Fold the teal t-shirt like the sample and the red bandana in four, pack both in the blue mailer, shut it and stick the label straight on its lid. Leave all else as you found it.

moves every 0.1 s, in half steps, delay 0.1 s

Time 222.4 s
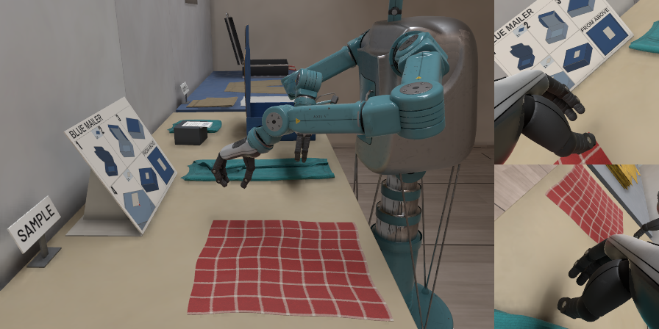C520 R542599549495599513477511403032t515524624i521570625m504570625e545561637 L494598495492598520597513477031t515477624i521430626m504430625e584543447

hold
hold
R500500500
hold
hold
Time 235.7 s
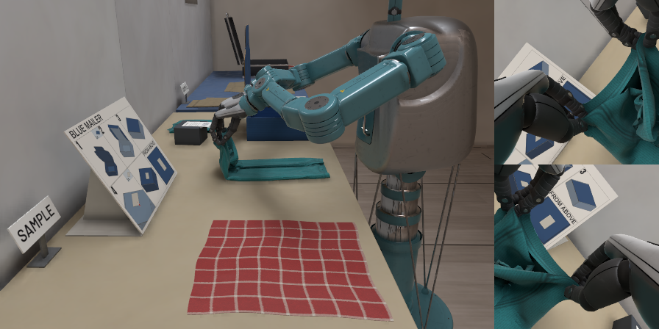C520 R482592600474597501406475478000t514541623i517556625m504554624e552559670 L481592564475597502592525471000t514455623i522447625m503449624e546557489

R510482501502500504500 L510482501500498506500
R517472502502500507500 L516472501499500507500
R523464502500500508500 L523466499499500510500
R531462501501500511500 L533462500499500513500
R538462502501500514500 L540462501499500513500e502492486
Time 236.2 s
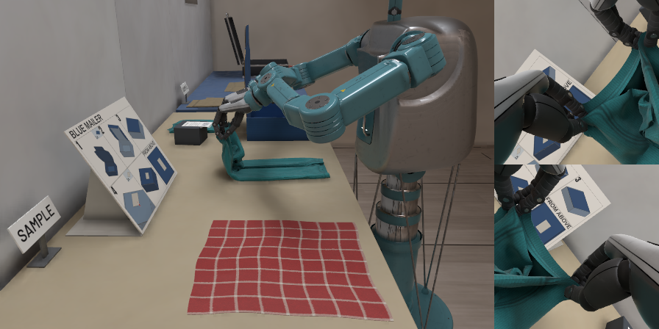C520 R485587600470595501407471477000t514541623i517556625m504554624e553558672 L484586564469595501591530471000t514455623i522447625m503449624e546557488

R543466501501500514500e508494518 L543466501501500514500e502494489
R545470501499500513500 L545472501501498514500
R551476500502500513500 L551478500499500513500
R554480500502500513500 L552480502499500513500
R551486500501500511500 L551484500501500511500
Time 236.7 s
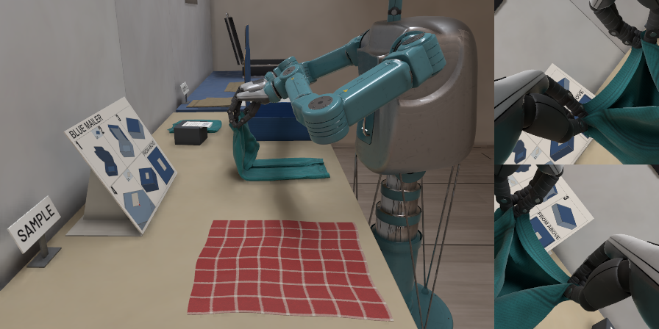C520 R496578601458591502412459477000t514541623i517556625m504554624e556558676 L495578564458591501587541471000t514455623i522447625m503449624e547557485

R545490501499500510500 L548490501500500508500
R537494501500500508500 L537496501499500507500
R527498500 L526498502500500506500e501502501
R513500501 L513498501
hold
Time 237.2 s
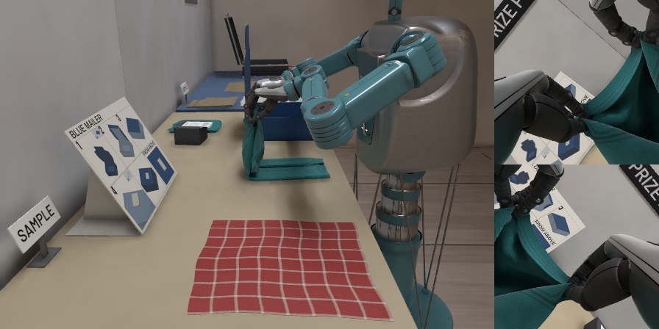C520 R507575601450587501415452477000t514542623i517556625m504554624e558561678 L506575565450587502583548471000t514455623i522447625m503449623e549559484

R500500500
L500500500
hold
hold
R497500500 L497502500
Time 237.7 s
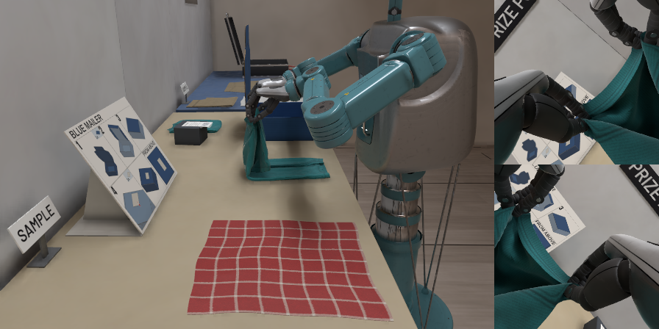C520 R508575601451587502415452477000t514542623i517556625m504554624e558561678 L506575565450587502583548471000t514455623i522447625m503449623e549559484

R496500499 B498500500
R494500500 L493500499 B497500500
R493500499 L493498499 B496500500
R489500501 L490500499 B495499500
R487500499 L487500499 B493499500
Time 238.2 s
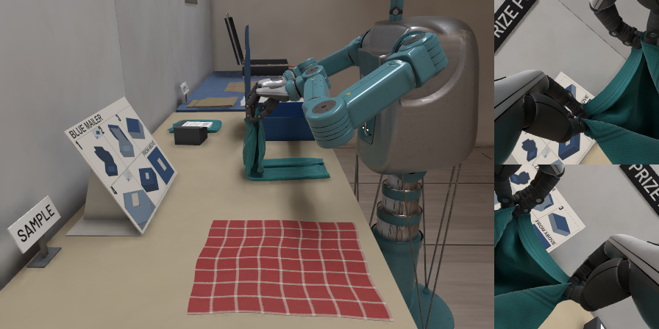C520 R507575601451587502415452477000t514542623i516556625m504554624e559561677 L506575565450587502583548471000t514455623i522447625m503449623e550559484

R486498501e494492500 L484500499 B492500499
R483498498e493492499 L483498498 B492500499
R480500498e496494499 L479500497 B491499500
R477502498e497496497 L479500500 B490499500
R479500500500500503500e496496496 L479500500 B488499500
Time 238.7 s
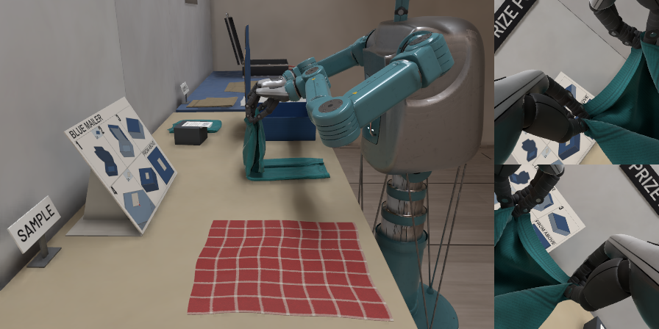C520 R507575601451587502415453477000t514542623i516556625m504554624e563559677 L506575565450587502583548471000t514455623i522447625m503449623e554558484

R477500498 L476500497 B487499500
R473498497 L473500497 B487499500
R470498500 L472498499 B487500499
R469500499 L470500500 B486499499
R470500497 L469500499 B485499500
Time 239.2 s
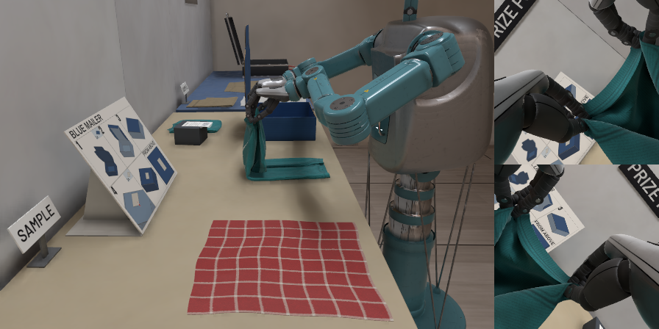C520 R507575601450586502416452477000t514542623i516557625m504554624e568558677 L506575565450587502583548471000t514455623i522447625m503449623e560557484

R469500499 L469500499499498501500 B484499500
R467500500 L467498497e493488502 B484499499
R467500497 L467498497 B484499499
R466500499 L466500499 B483499500
R464500497 L466500499 B483499500
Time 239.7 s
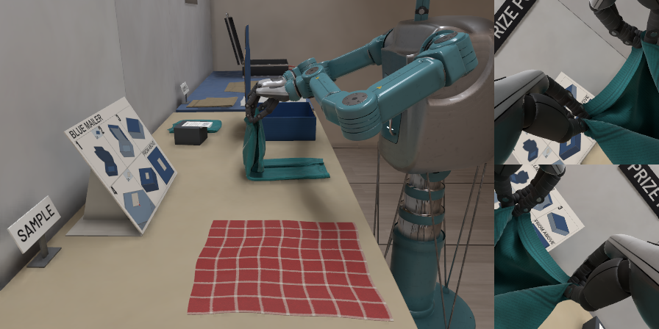C520 R507575601450587502416452477000t514542623i516557625m504554624e575557675 L506575565450586501583548471000t514455623i522447625m503449623e567555486

R464498497 L467500497 B483499500
R466500499e490488491 L464500497 B483499499
R466500499 L464500497 B483499499
R466498499 L467498497 B483499499
R467500497 L467500497 B484499500
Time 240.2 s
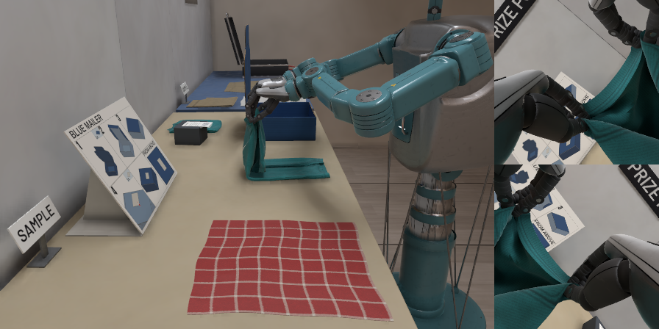C520 R508575601450586502416452477000t514542623i516557625m504554624e582555672 L506575565450587501583548471000t514455623i522447625m503449623e575554488

R467500497 L467500497 B484499500
R466500499 L466500499 B484499500
R469498499 L469500499 B485499499
R470498497 L470500497 B485499499
R470500500 L470500497e492490506 B486499500
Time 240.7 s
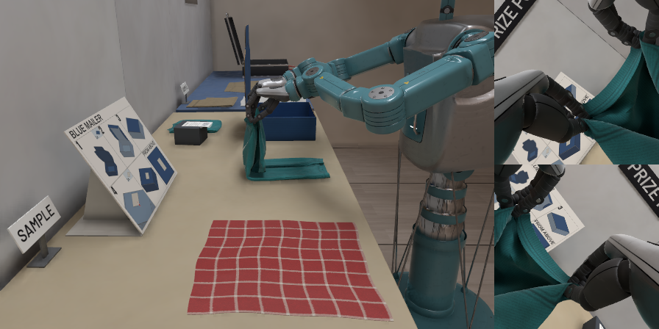C520 R508575601450587502415452477000t514542623i516557625m504554624e588555669 L506575565450587501583548471000t514455623i522447625m503449623e582553491

R473500497 L473500497 B486499500
R474500498500498500500 L474500498 B487499500
R476500500 L476500500 B488499500
R477500498 L477498498 B489499500
R477500498 L479500497 B490500499
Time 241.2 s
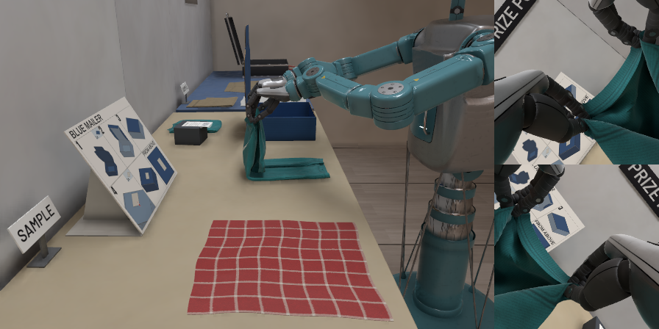C520 R508575601450587502416452476000t514542623i516557625m504554624e594554666 L506575565450587501583548471000t514455623i522447625m503449623e587551494

R482500499 L482500499 B491500499
R484500499e495490493 L484500499 B492500500
R487500499 L486500501 B493499500
R487500499 L487500499 B494499500
R490500499 L490500499 B495500500
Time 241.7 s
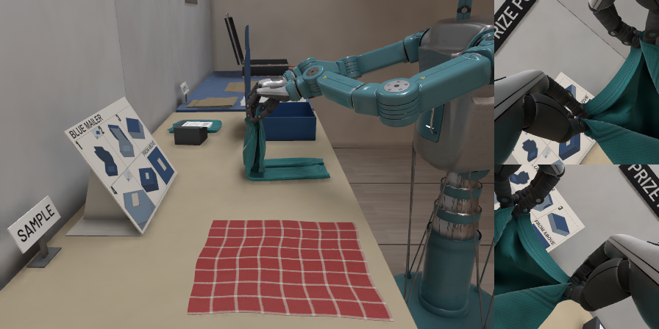C520 R508575601450587502416452477000t514542623i516557625m504554624e597552664 L506575565450587501583548471000t514455623i522447625m503449623e591550496

R492498500 L491500498 B496500500
R496498499 L496500499
R497500500
L499500501
hold
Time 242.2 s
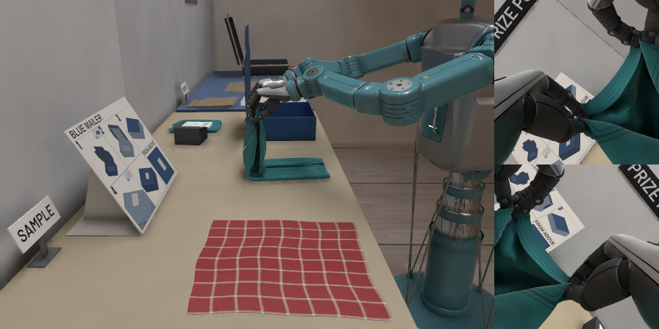C520 R508575601450587502416452477000t514542623i516557625m504554624e598551663 L506575565450586501583548471000t514455623i522447625m503449623e593550497

hold
hold
hold
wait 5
Ri503480491
hold
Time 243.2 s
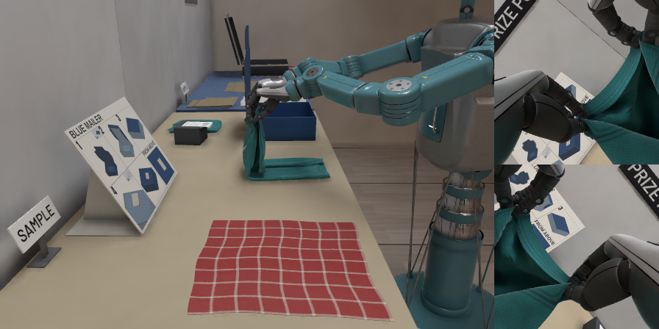C520 R508575601450587502416452477000t514542623i517557625m504554624e598551663 L506575565450586501583548471000t514455623i522447625m503449623e592550497

hold
hold
Ri495481492
hold
hold
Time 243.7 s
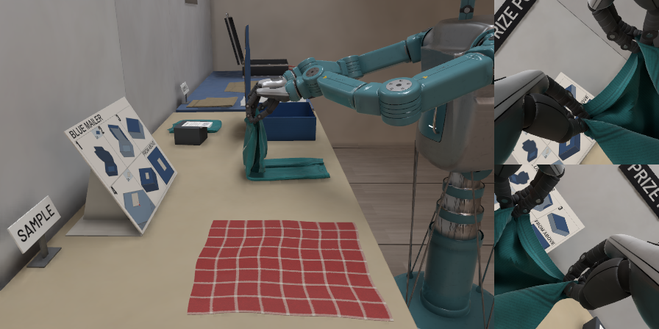C520 R508575601450587502416452477000t516544622i522556625m504552623e598551663 L506575565450586501583548471000t514455623i522447625m503449623e593550497

Ri498480491
Rt504523489m501494497
hold
Ri493483492m501493497
Ri492485493
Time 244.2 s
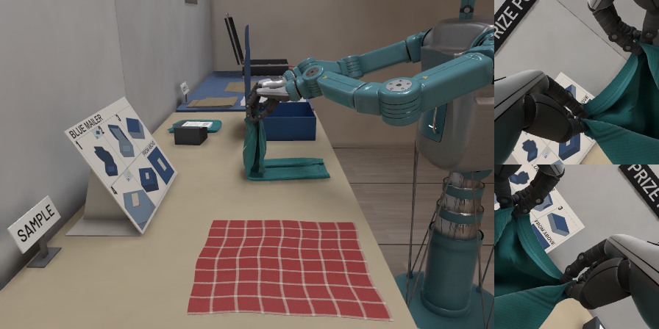C520 R508575601450587502416452477000t516544622i528551625m504553624e598551663 L506575565450586501583548471000t514455623i522447625m503449623e593550497

Rt503523489
hold
Rm500492496
Rt502523488m500491496
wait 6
R508500500 L508500500500500503500
R520502499500500503500 L520502499
R533506500499500507500 L533506500500500506500
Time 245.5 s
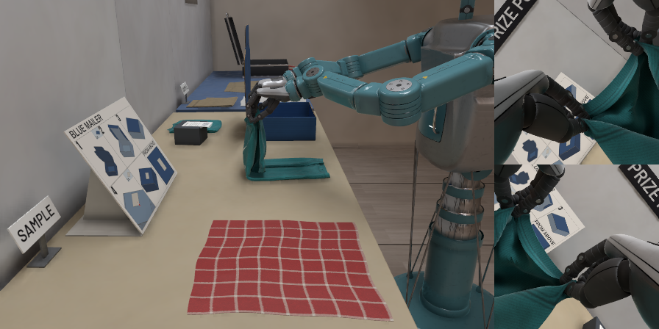C520 R508575601450587502416452477000t516545622i528551625m504553624e598552663 L507575565449586501582549471000t514455623i522447625m503449623e593550497

R543510501500500508500 L543510501502500507500
R551514500500500508500 L551514500500500508500
R554518500501500511500 L555518499501500511500
R555522499501500511500 L555522499501500511500
R554524500501500511500e525526520 L554524500501500511500e523526480
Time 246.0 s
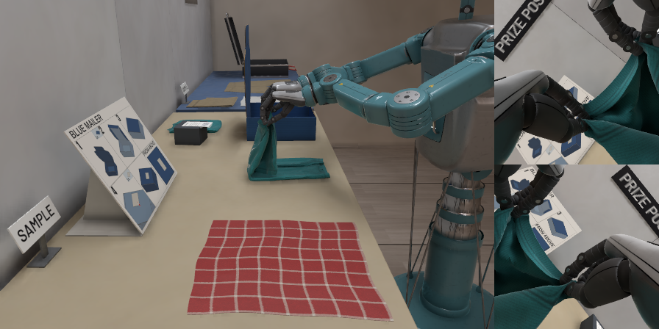C520 R519578601443582502420445477000t516545622i528551625m504553624e604558669 L518578565443582502578555471000t514455623i522447625m503449623e597557491

R552526502499502510500 L552526502501500511500
R551528500499500510500 L551528500501500511500
R550534499501500511500 L550534499501500511500
R547536499501500511500 L548538501501500511500
R545540501502500510500 L545540501499500510500
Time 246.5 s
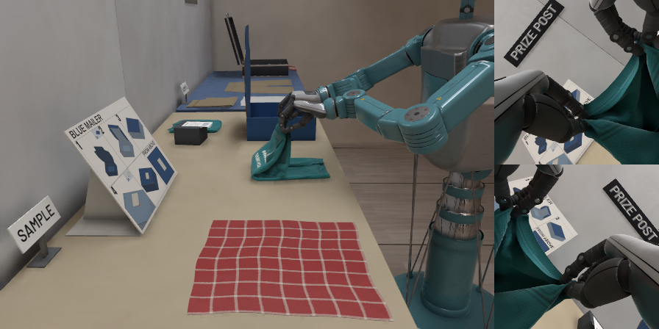C520 R533585601435576502426437477000t516545622i528551625m504553624e612567673 L532585565435576503572563471000t514456623i522447625m503449623e604565487

R544544502502500510500e530528508 L544542502499500510500e525530496
R543546501501500511500e530528506 L543546501501500511500e527530497
R540546501501500511500 L540548501501500511500e528532499
R537548501501500511500 L537548501501500511500e530532503
R534550501501500511500 L534550501501500511500e529530504
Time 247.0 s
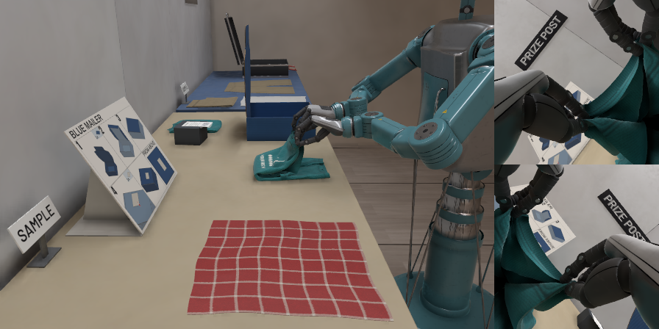C520 R544596601428569502432430476000t516545622i528551625m504553624e620575675 L543596565428569503566570471000t514456623i522447625m503449623e612574485

R531554501501500511500t503523488 L531552501501500511500e529528507
R528554499501500511500 L528552501501500511500e526528510
R523550499501500511500 L524548500501500511500e523524510
R518544501501500511500 L517544499501500511500t505475487e517520510
R513532501500500508500 L513534501500500508500
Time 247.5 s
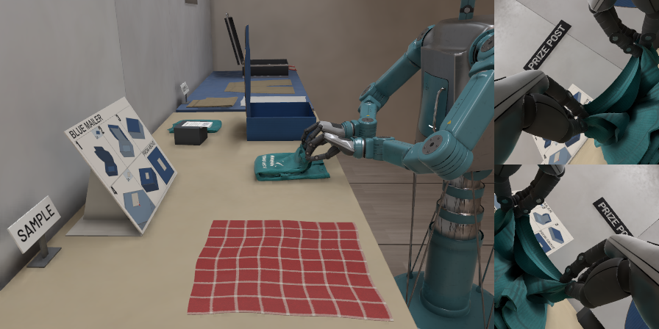C520 R552609601421561503440424476000t516545622i528551625m504553624e628582674 L551609565421561503558577472000t514456623i522447625m503449623e619581487

R508524500500500506500 L508524500500500506500
R503512500 L504512498
hold
R500500500
hold
L500500500
R503500500 L503500500
R506502503 L506500500
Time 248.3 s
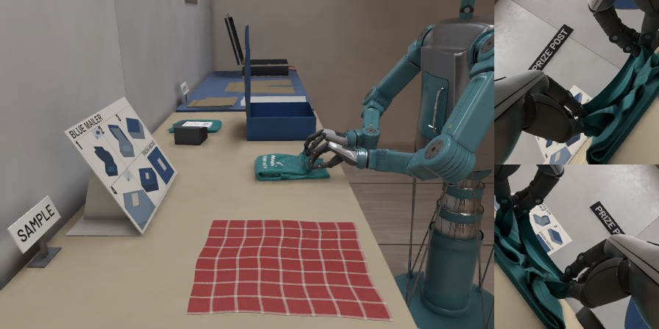C520 R554614601418557503444421476000t516545622i528551625m504553624e630584672 L552614565418557503554579472000t514456623i522447625m503449623e621583489

R511502502500502503500 L511502499500500503500
R514502502 L516502501
R517502502499500504500 L518502501502500504500
R519502503499500504500 L518500501500498506500
R520502502 L517502499
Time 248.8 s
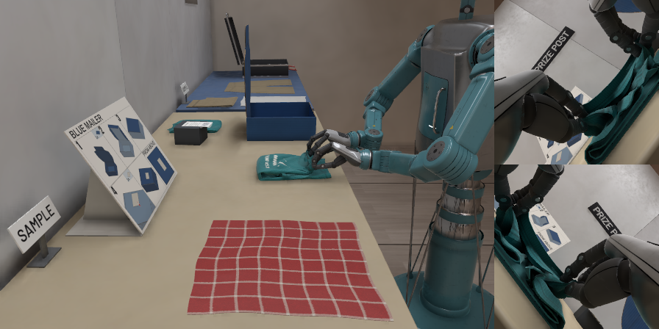C520 R557614602417556503445420476000t516545622i528551625m504553624e632585673 L555614565417556504553580472000t514456623i522447625m503449623e623584488

R517500502502500504500 L516502501500500503500
R513500501 L511502499500500503500
R509502502 L508502500
R504502501
L503500500
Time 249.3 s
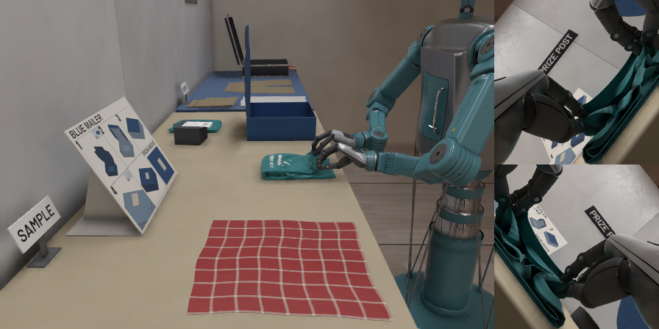C520 R560614602416553503447418476000t516545622i528551625m504553624e634586673 L559615565415553503551582473000t514456623i522447625m503449623e625586488

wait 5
Lt505476488
Rt502516493i492489495m500494497 Lt504482492i498514494m502504499
Rt500503499i493497498m500500499 Lt502496498i498504498m501499501
Rt500493502i494504501m500503501 Lt501506501i499497500m501495502
Rt500491502i496504500m500504501 Lt501508501i498496500m500495501
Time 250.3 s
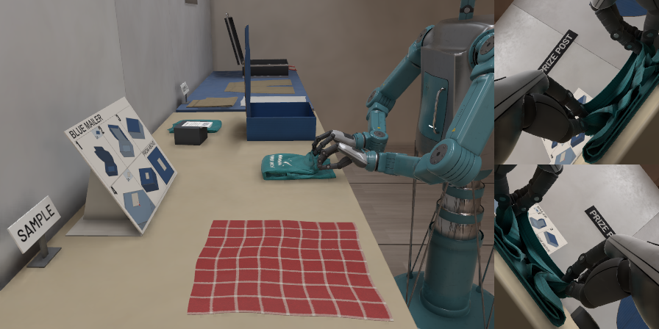C520 R561615602416553503447418476000t515545622i525553625m504553624e634586673 L559615565416553503551582473000t514456623i523447626m504448624e625586488

Rt501491502 Lt501507501m500496500
Rt501493501i499503499m500502500 Lt501505501i499497500m500497500
Rt500497500i500503500m500502500 Lt500503500i500497500m500497500
hold
Lm500499500
